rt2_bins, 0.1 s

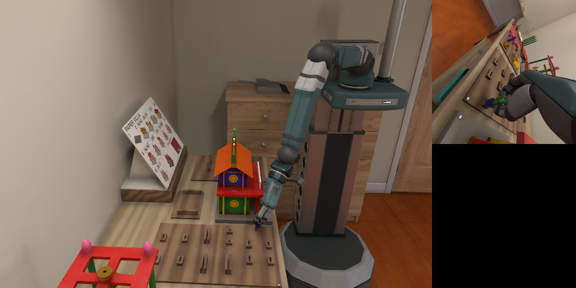R 533 -428 57, -7 -40 -91, 97 -24 3, 22, tips 16 30 124, 21 67 125, 4 66 125. Base. Camera 1427 -537 745, -91 -4 -42, -4 100 -1

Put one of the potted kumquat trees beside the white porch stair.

0 128 128 128 128 128 128 237 128 128 128 128 128 128 128 128 128 128 128 128
